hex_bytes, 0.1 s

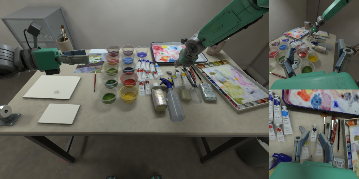R 261 415 567, 3 87 49, 100 0 -7, 31. L -158 220 357, 91 14 38, 41 -34 -85, 116. Base. Camera 488, 0 74 68, 100 0 0

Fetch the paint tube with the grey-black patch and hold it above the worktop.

7FE805808800800800BC0800800800800800800000800800800
